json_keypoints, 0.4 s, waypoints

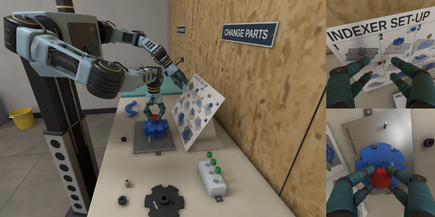R 395 35 968, 0 0 -100, -100 -7 0, 20, tips 19 -18 130, 19 18 130, -19 20 131, -19 -19 131. L 523 250 1081, 64 0 -76, 0 -100 0, 39, tips 19 27 131, 19 -28 131, -19 -27 131, -19 28 131. Base. Camera 572 -699 1378, -16 88 -44, 98 17 -1
{"right": {"points": [395.3, 34.5, 1087.7, 414.7, 35.9, 967.6, 375.1, 33.1, 967.8], "thumb": [18.9, -17.6, 129.8], "index": [18.6, 18.3, 130.3], "middle": [-18.6, 19.6, 130.7], "ring": [-18.6, -19.0, 130.6]}, "left": {"points": [445.9, 249.9, 1172.3, 523.3, 220.7, 1080.6, 523.2, 279.2, 1080.6], "thumb": [18.6, 27.2, 130.5], "index": [18.6, -27.5, 131.0], "middle": [-18.6, -27.4, 130.9], "ring": [-18.6, 27.5, 131.3]}, "base": [0.0, 0.0, 0.000]}

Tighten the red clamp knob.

{"right": {"points": [395.9, 34.2, 1088.1, 401.8, 24.0, 968.0, 389.0, 45.1, 968.2], "thumb": [18.6, -6.9, 125.7], "index": [18.6, -2.6, 121.3], "middle": [-18.6, -3.1, 120.7], "ring": [-18.6, 2.4, 121.6]}, "left": {"points": [445.9, 250.1, 1172.2, 523.3, 221.1, 1080.5, 523.2, 279.3, 1080.5], "thumb": [18.6, 27.0, 130.5], "index": [18.6, -27.3, 130.9], "middle": [-18.6, -27.9, 131.5], "ring": [-18.6, 27.8, 131.3]}, "base": [0.0, -0.1, 0.000]}
